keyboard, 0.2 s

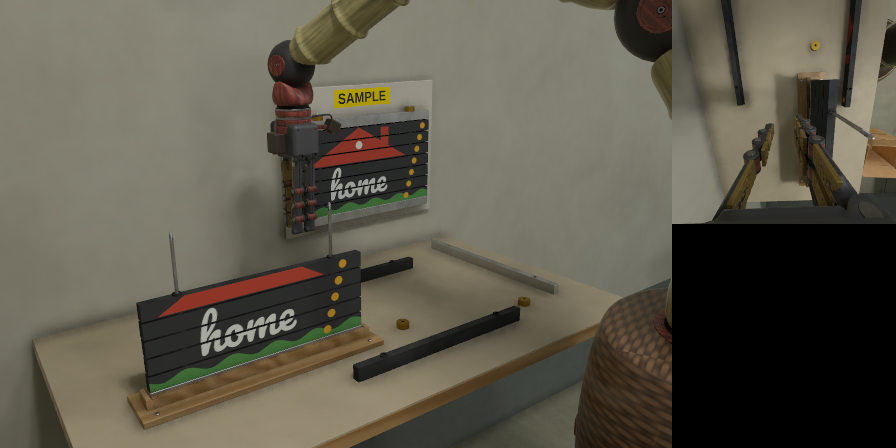R -80 305 1064, -1 100 0, 55 0 -83, 33. Base. Camera 538, -1 29 96, 100 2 0

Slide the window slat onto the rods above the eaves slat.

> d19 f10 w43
